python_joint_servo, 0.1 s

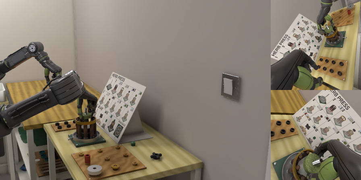R joints 121 32 -106 107 -94 60 -125, 490 -43 122, 0 0 -100, 91 42 0, 46, tips 15 14 124, 24 75 125, 6 75 125, -10 43 56, -22 41 51. L joints 114 66 -79 104 113 -82 -5, 425 246 214, 0 0 -100, -64 77 0, 12, tips 15 -28 124, 15 -66 126, 7 -43 74, -10 -40 66, -21 -39 60. Torso joints 290. Base. Camera -75 -1425 614, 50 83 -24, 86 -52 0
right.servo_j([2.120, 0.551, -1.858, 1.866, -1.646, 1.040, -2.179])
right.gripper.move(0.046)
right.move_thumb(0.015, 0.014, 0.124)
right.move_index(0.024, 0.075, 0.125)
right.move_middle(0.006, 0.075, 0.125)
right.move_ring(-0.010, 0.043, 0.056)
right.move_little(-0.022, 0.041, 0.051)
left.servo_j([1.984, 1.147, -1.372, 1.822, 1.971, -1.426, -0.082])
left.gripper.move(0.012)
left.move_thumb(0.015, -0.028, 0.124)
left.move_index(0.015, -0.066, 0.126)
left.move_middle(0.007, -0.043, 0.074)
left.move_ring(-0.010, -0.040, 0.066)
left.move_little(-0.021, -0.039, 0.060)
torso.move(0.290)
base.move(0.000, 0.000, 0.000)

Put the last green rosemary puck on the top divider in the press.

right.servo_j([2.109, 0.555, -1.866, 1.875, -1.666, 1.030, -2.166])
right.gripper.move(0.031)
right.move_thumb(0.016, 0.026, 0.123)
right.move_index(0.023, 0.067, 0.124)
right.move_middle(0.006, 0.069, 0.124)
right.move_little(-0.021, 0.041, 0.051)
left.gripper.move(0.011)
left.move_index(0.015, -0.065, 0.126)
left.move_middle(0.006, -0.043, 0.073)
